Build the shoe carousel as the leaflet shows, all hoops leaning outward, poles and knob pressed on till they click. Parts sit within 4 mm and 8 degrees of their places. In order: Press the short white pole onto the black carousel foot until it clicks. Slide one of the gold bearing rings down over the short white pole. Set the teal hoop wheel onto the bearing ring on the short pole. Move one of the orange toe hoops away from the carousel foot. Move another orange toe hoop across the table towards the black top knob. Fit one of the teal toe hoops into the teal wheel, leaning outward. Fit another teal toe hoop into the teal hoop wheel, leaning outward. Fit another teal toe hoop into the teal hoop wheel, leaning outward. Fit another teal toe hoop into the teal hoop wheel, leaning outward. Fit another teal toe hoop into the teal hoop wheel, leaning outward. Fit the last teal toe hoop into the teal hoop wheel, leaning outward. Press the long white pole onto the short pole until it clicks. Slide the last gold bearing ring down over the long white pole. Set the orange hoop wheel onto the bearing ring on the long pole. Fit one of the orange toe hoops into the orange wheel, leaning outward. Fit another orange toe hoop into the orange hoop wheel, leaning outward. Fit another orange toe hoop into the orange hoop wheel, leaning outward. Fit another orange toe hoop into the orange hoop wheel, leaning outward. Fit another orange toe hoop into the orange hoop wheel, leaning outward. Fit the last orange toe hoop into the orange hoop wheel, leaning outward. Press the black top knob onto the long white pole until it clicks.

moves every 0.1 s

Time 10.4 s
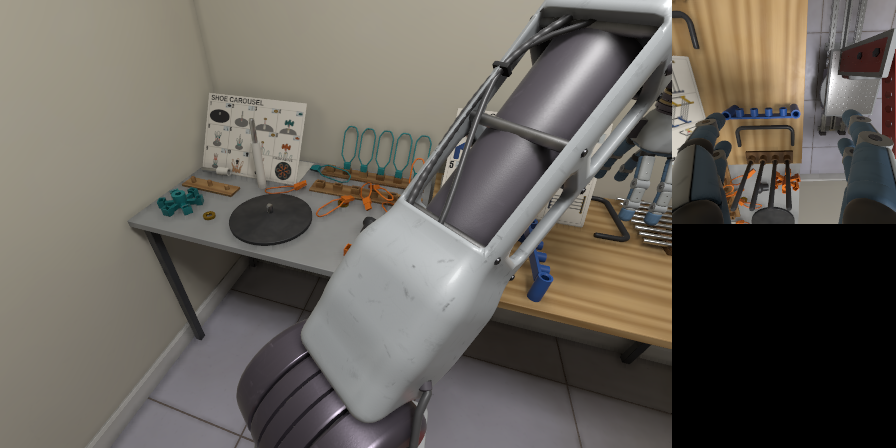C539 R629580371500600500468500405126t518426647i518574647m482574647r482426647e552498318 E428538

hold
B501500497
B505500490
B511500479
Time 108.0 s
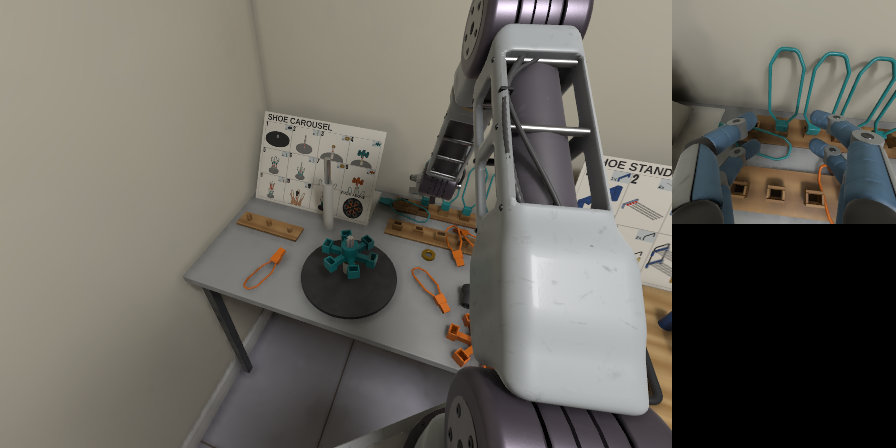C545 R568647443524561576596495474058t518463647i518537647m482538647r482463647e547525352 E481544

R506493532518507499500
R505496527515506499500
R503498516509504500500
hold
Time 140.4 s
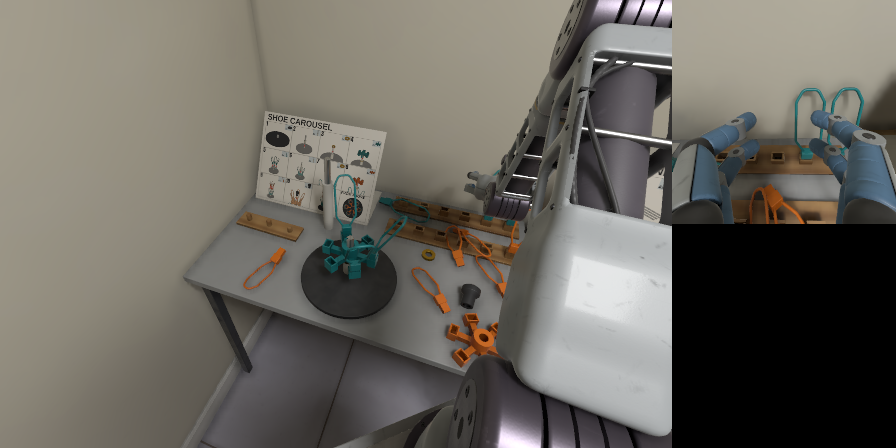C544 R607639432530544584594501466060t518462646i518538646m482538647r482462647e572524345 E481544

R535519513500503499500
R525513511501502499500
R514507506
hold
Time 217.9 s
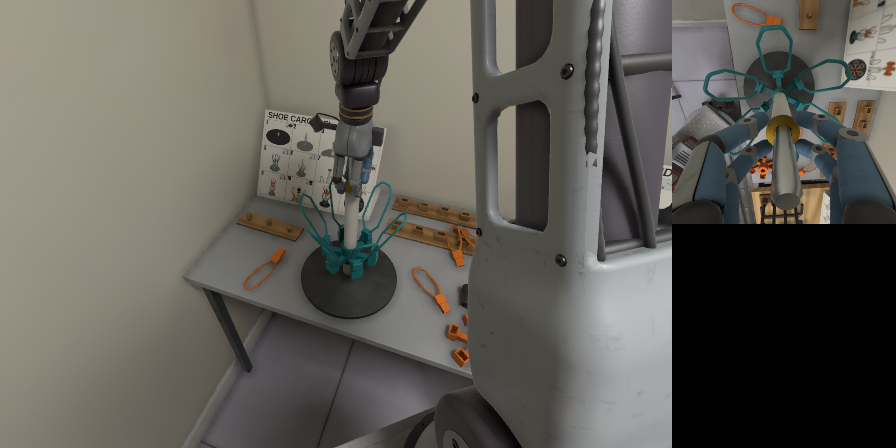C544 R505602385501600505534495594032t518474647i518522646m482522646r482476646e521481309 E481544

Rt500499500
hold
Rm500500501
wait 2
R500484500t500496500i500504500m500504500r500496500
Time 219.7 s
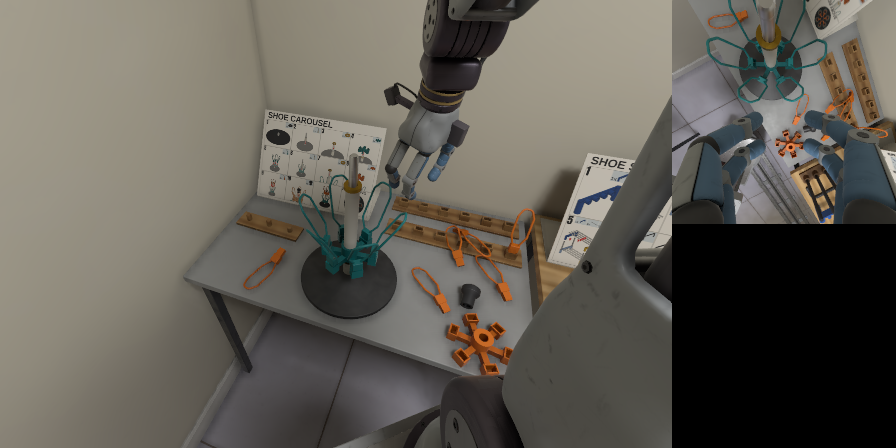C545 R532585362498599516574490567045t518469647i518531646m482531647r482469646e534469274 E481544

R532537479497520502500
R530538481497520502500
R529538482497519502500
R528540483496519501500
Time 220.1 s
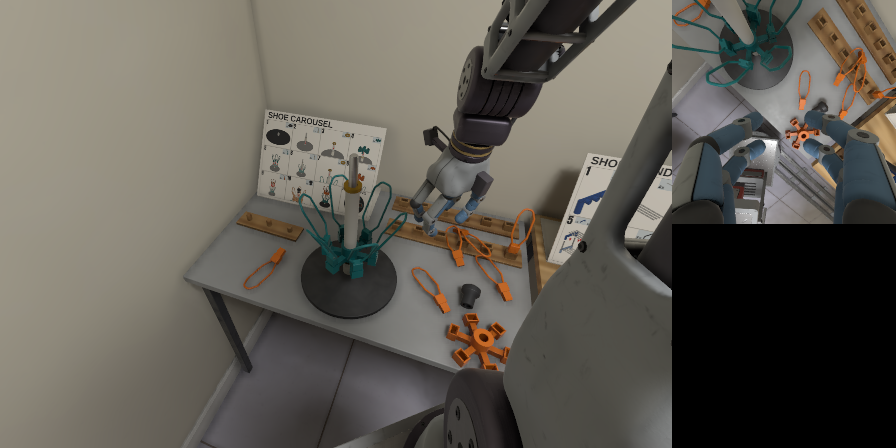C544 R544600354499599513590495544045t518469647i518531646m482531647r482469646e537470280 E481544

R528541484496520501500
R527540484496520501500
R526540485496519502500
R526540486496519501500
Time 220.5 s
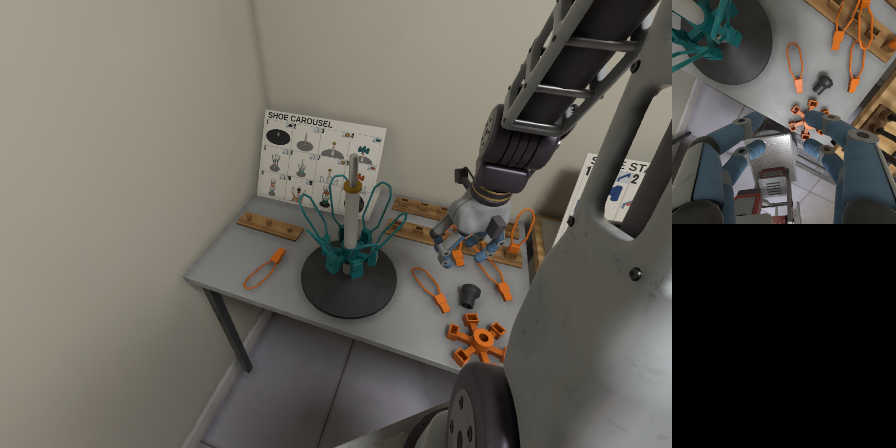C544 R554615348499600508598499521045t518469647i518531646m482531647r482469646e543474294 E481544

R526541486497520501500
R526541486497520500500
R526541486497520500500
R526541487498519500500
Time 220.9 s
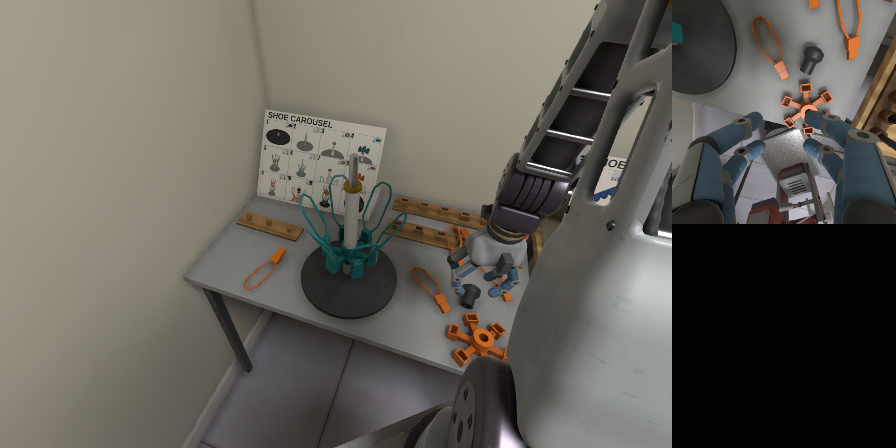C545 R566634341499600503599501490045t518469647i518531646m482531647r482469646e554482309 E481544

R526541486498520500500
R525542486498520499500
R524540487499519499500
R520535489500515499500
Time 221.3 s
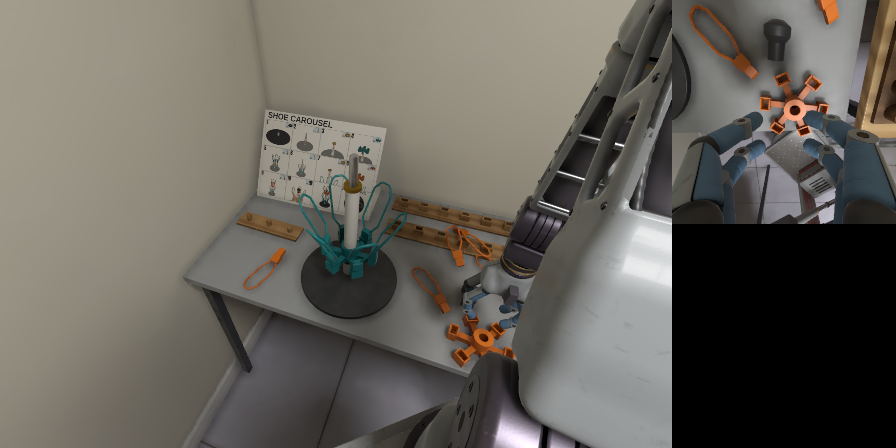C545 R576651336500600501593501463045t518469647i518531646m482531647r482469646e568495321 E481544

R515526492500512499500
R508515496
R503506498
hold
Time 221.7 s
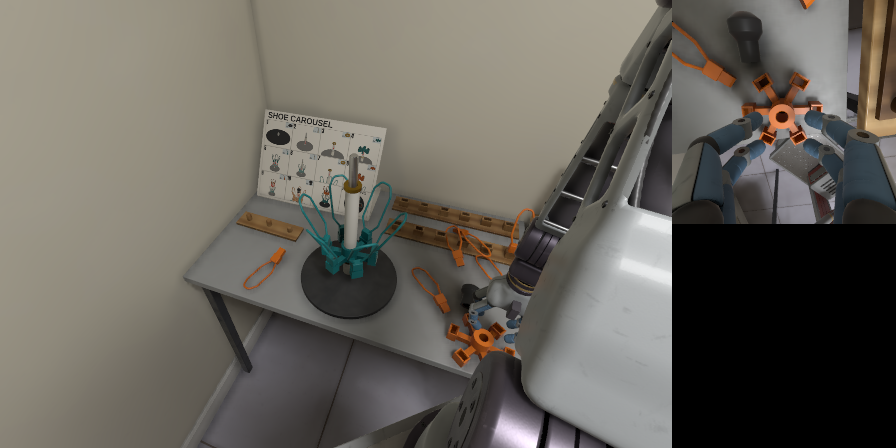C545 R581658333500600501588500453045t518469647i518531646m482531647r482469646e575501325 E481544

R499500499500500500500
hold
R500500500
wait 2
R499513500
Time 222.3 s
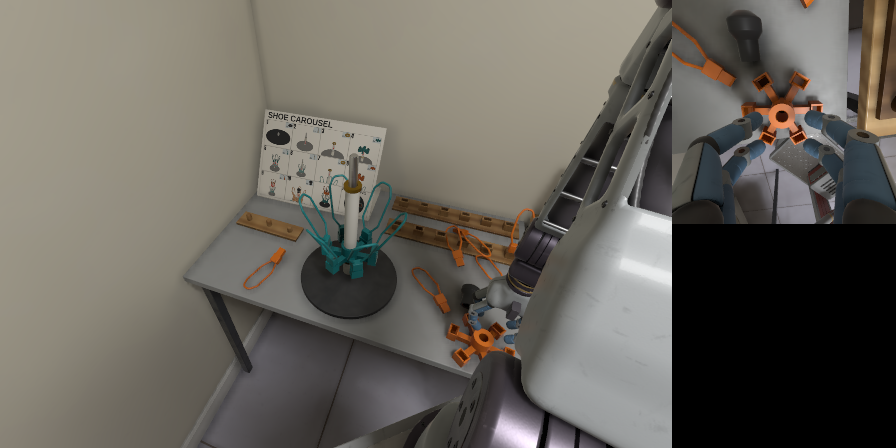C544 R581658333501600501588500453045t518469647i518531646m482531647r482469646e575501325 E481544

R498526501
R498534501
R499532500
R500527500
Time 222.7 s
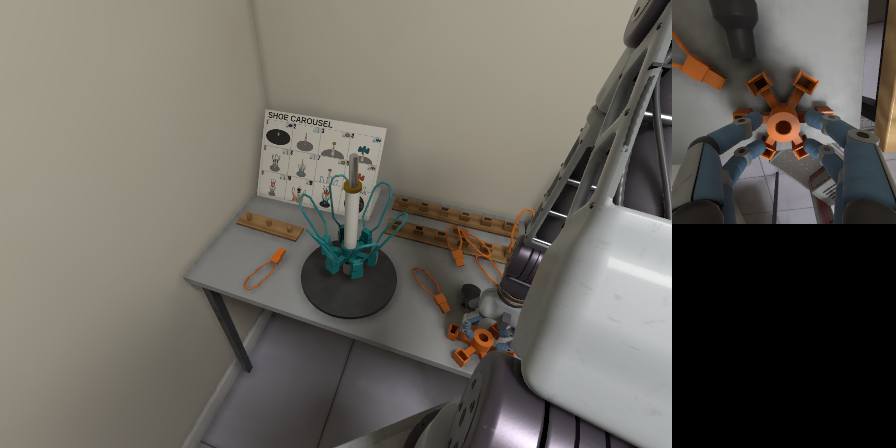C544 R580668333500600500588500453045t518469647i518531646m482531647r482469646e579512333 E481544

R500519500
R500510500
hold
hold
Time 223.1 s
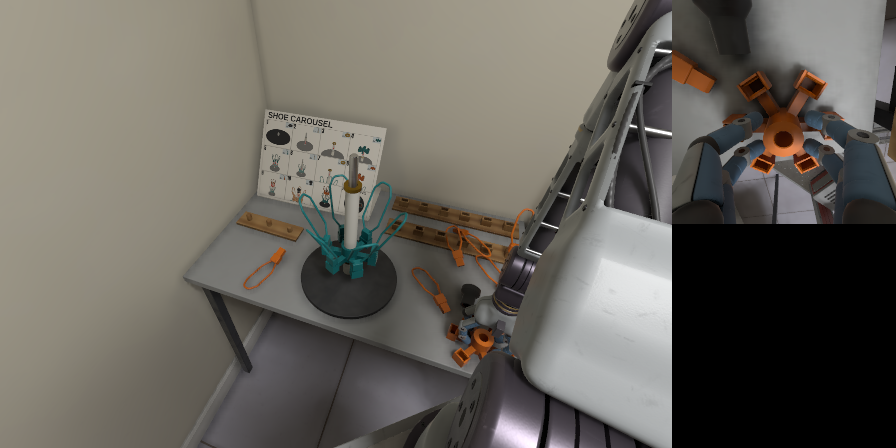C545 R580675333500600501588500453045t518469647i518531646m482531647r482469646e581518336 E481544

Rt500502500i500499500m500498500r500501500
Rt500505500i500496500m500495500r500504500
Rm500495500
Rt500505500i500496500m500495500r500504500
Rt500505500i500496500m500495500r500504500
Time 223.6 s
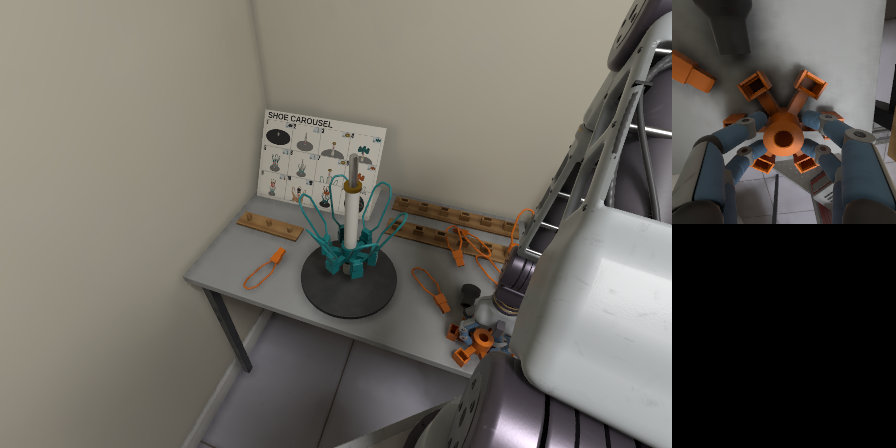C544 R580675333501600501588500453036t518475647i518527646m482526647r482473646e581518336 E481544

Rt500505500i500496500m500495500r500504500
Rt500505500i500496500m500495500r500504500
Rt500501500i500496500m500498500r500504500
Rt500499500i500496501m500500499r500504501
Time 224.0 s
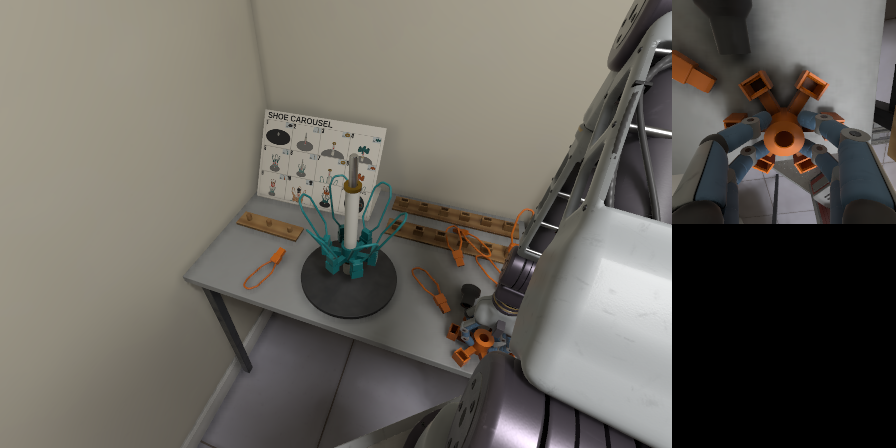C544 R580675333501600501588500453027t518479647i518523646m482523647r482477646e581518336 E481544

Ri500496501r500499501
Rt500501500i500499500m500498500r500501500
Rt500510497i500489496m500486496r500513495
Rt500517493i500479491m500477491r500524490
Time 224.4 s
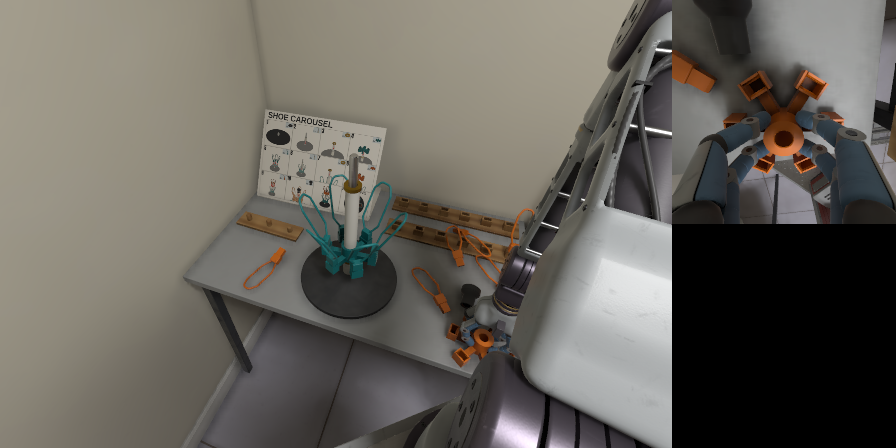C544 R580675333500600501588500453024t519479647i518520646m482521646r482479647e581518336 E481544

Rt500517494i500479491m500477491r500524491
Rt500515494r500521491
Rt499513495
hold
Ri500480492
hold
R500498500
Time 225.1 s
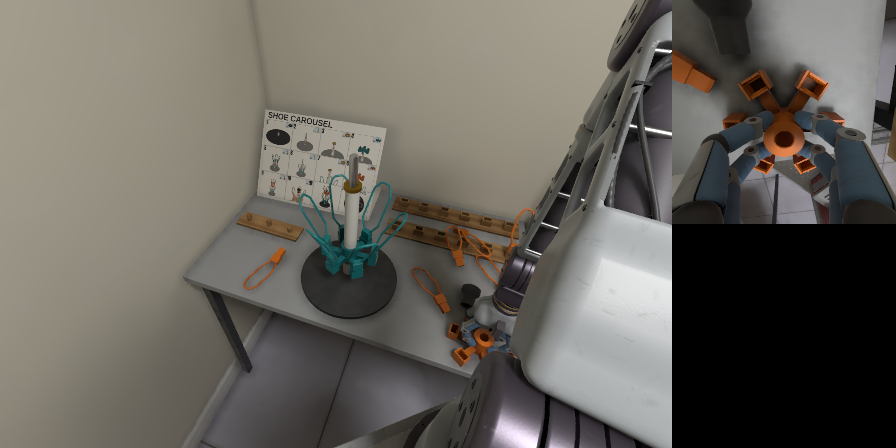C545 R580675333501600501588500453020t519482646i518519646m482520646r482481646e581518336 E481544

R499486501
R496473501500499500500
R489461504499494501500
R481456507498489501500t499514494i500478490m500477491r500522491
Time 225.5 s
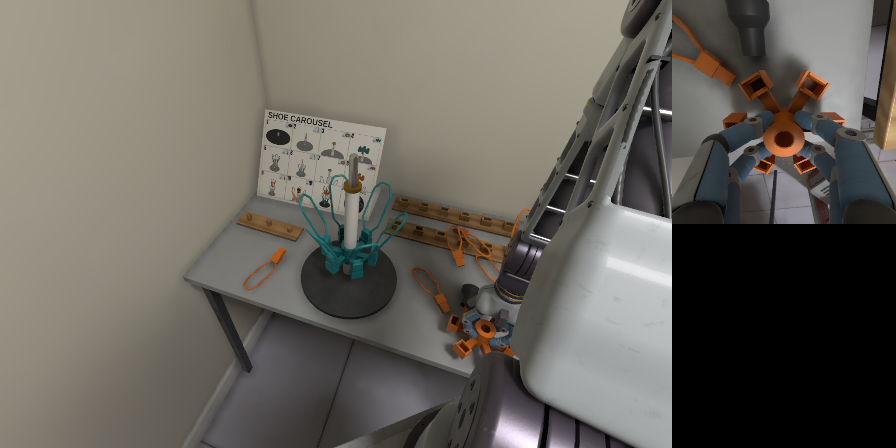C545 R577664334500600500590500457020t519482646i518519646m482520646r482481646e576508331 E481544

R475452509499486501500t499516493i500475488m500474489r500525489
R473451509500486500500t499518492i500472487m500471487r500528487
R473451509500485500500t499519491i500471486m500470486r500529486
R473451510501485500500
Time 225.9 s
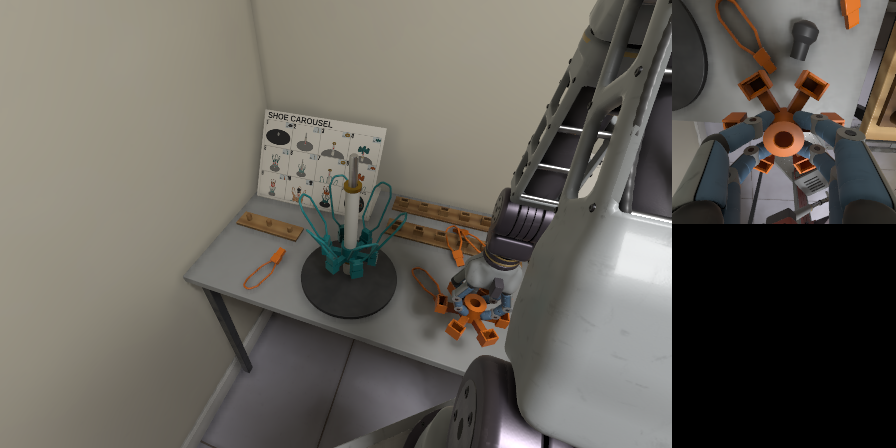C545 R566644338500600500597500477019t519483645i518518645m482519645r482481645e559491320 E481544

R474451511502485500500
R474451511502486500500
R475451511503486499500
R475451512504486499500
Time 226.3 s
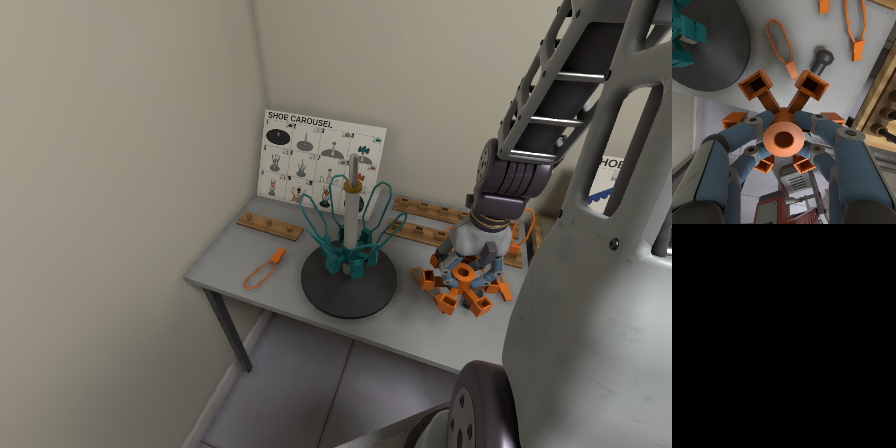C544 R556623343501600504600499497019t519483645i518518645m482519645r482481645e545477302 E481544

R475451513504486499500
R475451514504486499500
R475451515504486499500
R475452515504486500500
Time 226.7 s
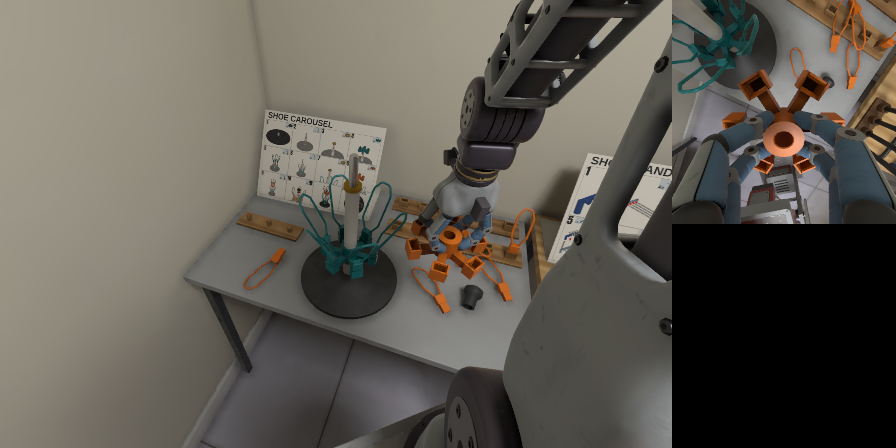C544 R545603349502599510599496517018t519483645i518518645m482519645r482481645e537470282 E481544

R475453518504486500500
R474454519504486500500
R473456523503486499500i501472486m501471487r501530486
R471458525501486499500
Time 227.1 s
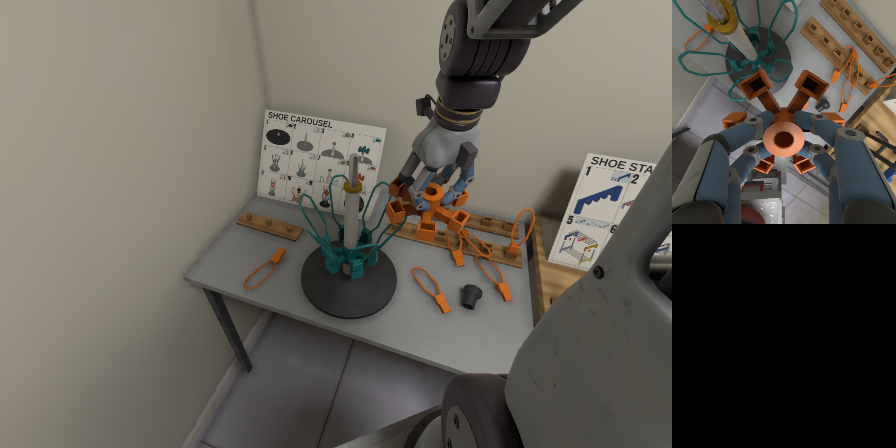C544 R535584357501599515593494536018t519483645i518518645m482519646r482481645e534468270 E481544

R469463529500486500500
R467467531499486500500i501472486m501471486r501529486
R464474534497486500500i501472486m501471486r501529486
R462480537496486499500i501472486m501471486r501529486
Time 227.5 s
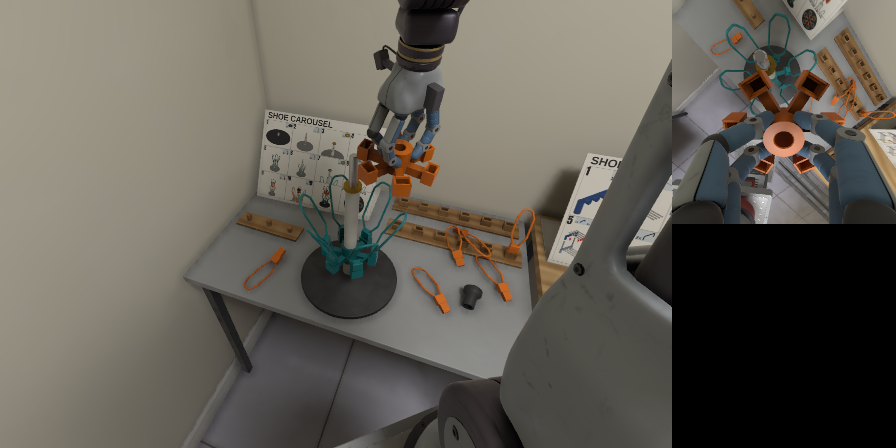C544 R521572370499599512584495554018t519483645i518518645m482519646r482481645e532469275 E481544

R461490538494486499500i501472486m501471487r501530486
R462496536493487499500i501472486m501471487r501530486
R468503529493489499500i501472486m501471486r501529486
R476505521495492499500i501472486m502471486r501529486
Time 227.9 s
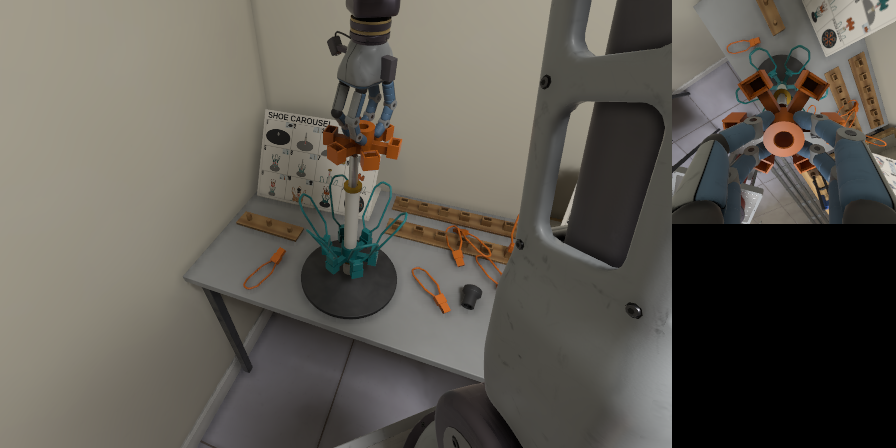C545 R508570382500600503575498567018t519483645i518518645m482519646r482481645e526474293 E481544

R488504511497496499500i502472486m502471486r502529486
R496502504i502472486m502471486r502530486
Ri502472486m502471487r502530486
Ri502472486m502471487r502530486
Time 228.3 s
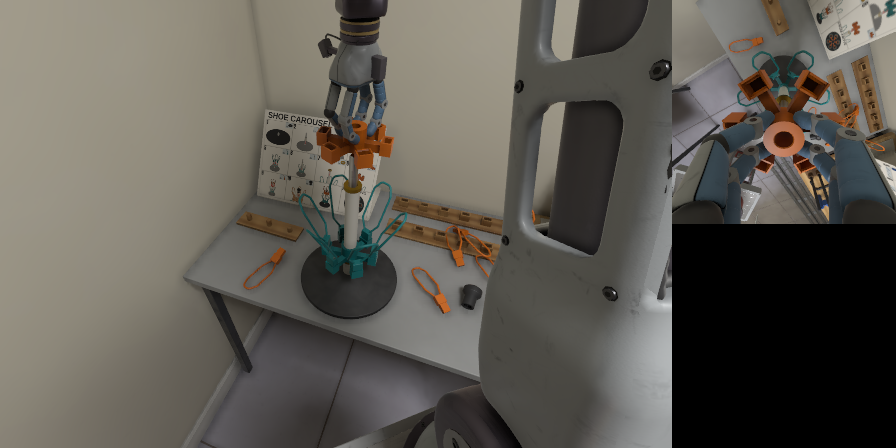C545 R504572385500600500572499569018t519483645i518518645m482519646r482481645e524476298 E481544

Ri502471486m502471486r502530486
Ri502471486m502471486r502530486
Rt498518492i502471486m502471486r502530486
Ri502471485m502471486r502530485
